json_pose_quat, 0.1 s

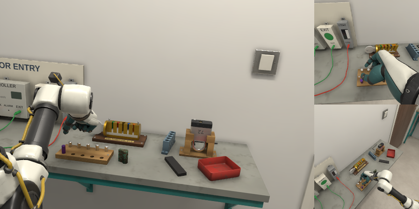R 471 -218 97, 28 53 -80, 88 -47 0, 12, tips 15 28 124, 15 66 126, 6 44 74, -10 40 66, -21 39 60. Base. Camera -321 -466 441, 96 -3 -29, -1 -100 7
{"arm": {"position": [0.471, -0.218, 0.097], "rotation": [0.163, -0.812, -0.490, -0.272], "gripper": 0.012, "thumb": [0.015, 0.028, 0.124], "index": [0.015, 0.066, 0.126], "middle": [0.006, 0.044, 0.074], "ring": [-0.010, 0.040, 0.066], "little": [-0.021, 0.039, 0.060]}, "base": [0.000, 0.000, 0.000]}

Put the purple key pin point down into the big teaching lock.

{"arm": {"position": [0.456, -0.203, 0.069], "gripper": 0.013, "thumb": [0.015, 0.027, 0.124]}}
